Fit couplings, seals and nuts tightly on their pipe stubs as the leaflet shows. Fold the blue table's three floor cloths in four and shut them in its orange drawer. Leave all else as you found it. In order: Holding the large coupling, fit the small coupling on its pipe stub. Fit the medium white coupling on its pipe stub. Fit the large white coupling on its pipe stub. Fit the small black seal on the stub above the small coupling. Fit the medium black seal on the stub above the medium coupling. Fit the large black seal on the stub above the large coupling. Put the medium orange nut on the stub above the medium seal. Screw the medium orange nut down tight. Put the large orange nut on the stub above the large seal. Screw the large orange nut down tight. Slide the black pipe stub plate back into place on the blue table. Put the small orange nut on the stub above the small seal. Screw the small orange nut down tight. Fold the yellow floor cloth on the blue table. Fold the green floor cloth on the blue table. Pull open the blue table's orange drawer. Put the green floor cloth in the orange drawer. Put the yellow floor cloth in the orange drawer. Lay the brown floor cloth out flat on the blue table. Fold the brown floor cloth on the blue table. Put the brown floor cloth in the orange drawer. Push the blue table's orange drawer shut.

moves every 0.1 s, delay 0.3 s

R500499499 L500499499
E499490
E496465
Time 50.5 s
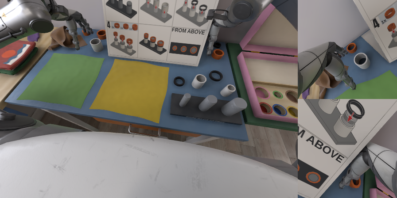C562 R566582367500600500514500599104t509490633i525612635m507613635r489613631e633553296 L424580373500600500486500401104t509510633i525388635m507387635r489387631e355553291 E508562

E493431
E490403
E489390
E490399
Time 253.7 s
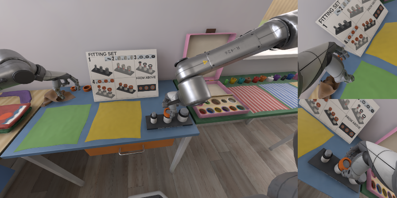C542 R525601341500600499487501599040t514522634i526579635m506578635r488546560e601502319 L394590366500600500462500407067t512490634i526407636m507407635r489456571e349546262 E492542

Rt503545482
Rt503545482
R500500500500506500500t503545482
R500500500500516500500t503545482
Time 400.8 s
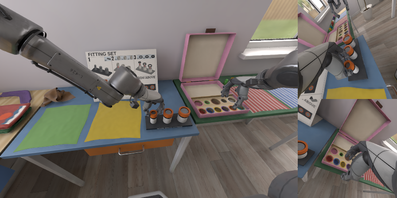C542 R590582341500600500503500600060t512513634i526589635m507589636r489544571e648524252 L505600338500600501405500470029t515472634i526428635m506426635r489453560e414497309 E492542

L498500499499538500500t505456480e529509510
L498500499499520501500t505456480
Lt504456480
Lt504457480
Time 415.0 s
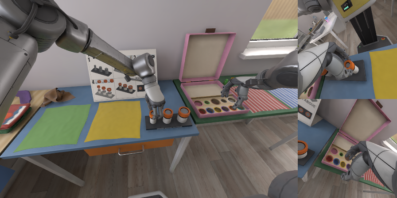C542 R589582341500600500503500600060t512513634i526589635m507589636r489544571e648524252 L504601338500600500451500587029t515472634i525427635m506427635r488453560e438505318 E492542

Lt499458481
Lt499458481
Lt499458481
Lt499458481
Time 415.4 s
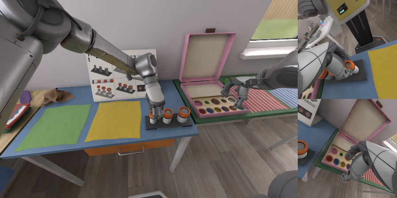C542 R589582341500600500503500600060t512513634i526589635m507589636r489544571e648524251 L504601338500600500460500592029t515472634i525426636m505427635r488453560e440506318 E492542

L499499498500506500500t499458481m501522490
L499499498500512500500t499458481
L499499499501513500500t499458481
L498499498t499457481
Lt498458481m500520491
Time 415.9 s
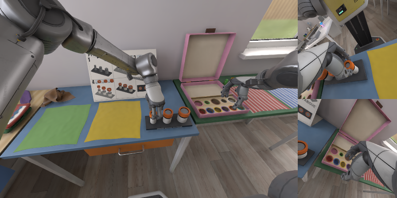C542 R590582341500600500503500600060t512513634i526589635m507589636r489544571e648524251 L504601338500600500463501593029t515472634i526427635m505426635r488453560e440507318 E492542

Lt498458481i496525491
Lt498458481
L497499498t498477493i498513496m501510496
L498499499t500501500i501500500m501500500
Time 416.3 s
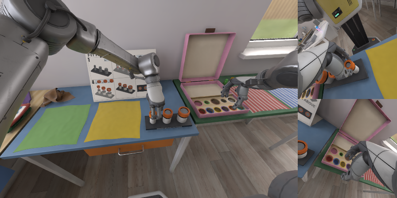C542 R589582341500600500503500600060t512513634i526589635m507589636r489544571e648524251 L504601338501600500471500596029t515472634i526427635m505428635r488453560e442507318 E492542

hold
Li500499500m501499500
Lt500500499
Lm500500499
L499494499t499504500i500496500m500497500
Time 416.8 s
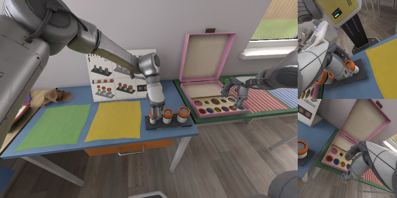C542 R589582341500600500503500600060t512513634i526589635m507589636r489544571e648524252 L504601338500600500472500596033t514474634i527425636m505425635r488453560e443507319 E492542

L499484498t499505501m501495500r500502505
L498476499500500500500t499503501i499497500m501495500r501503507
L498474499i499500500m501498500r501503507e502487493
L498479501500496500500t500501500i499499500m500499500r500501505
L498487501500489500500r500500504
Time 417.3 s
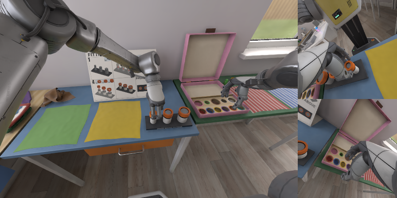C542 R590582341500600500503500600060t512513634i526589635m507589636r489544571e648524251 L504598338500600500472500596040t514478634i526421636m506422635r488454561e442506318 E492542

L497495501500483500500r500500503
L497498501500481500500
L497497501500480500500m501500500
L498497501500480500500e478502500
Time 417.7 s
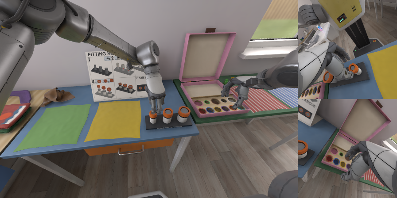C542 R590581341500600500503500600060t512513634i526589635m507589636r489544571e648524252 L504589339500600500466500594044t514479634i525420636m506419635r489456570e440500315 E492542

L498497501500480499500
L497498501500480499500t500499500
L497498501500481499500
L498498501500481499500
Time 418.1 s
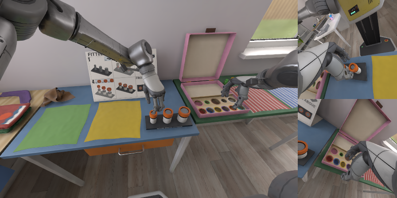C542 R590581341500600500503500600060t512513634i526589635m507589636r489544571e648524252 L503589340499600500441499581044t514480634i525420636m507419635r489456571e433498314 E492542

L497498501500480500500
L497498501500480500500
L497498501501480499500
L497498502501480499500
